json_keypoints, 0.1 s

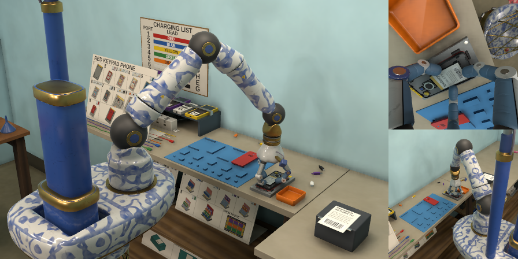R 469 -248 22, -1 1 -100, -50 87 1, 40, tips 0 -31 133, 22 13 132, -24 14 132. Base. Camera -786 -1014 838, 69 61 -39, 66 -75 0
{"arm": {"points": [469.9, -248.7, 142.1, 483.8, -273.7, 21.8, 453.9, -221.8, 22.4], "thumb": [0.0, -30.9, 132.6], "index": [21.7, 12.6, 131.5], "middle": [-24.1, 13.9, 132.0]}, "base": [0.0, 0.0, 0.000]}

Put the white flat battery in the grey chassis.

{"arm": {"points": [469.9, -248.6, 142.2, 484.1, -274.2, 21.8, 453.6, -221.1, 22.5], "thumb": [0.0, -31.9, 133.6], "index": [22.7, 13.6, 131.5], "middle": [-25.1, 14.9, 132.0]}, "base": [0.2, -0.1, 0.000]}
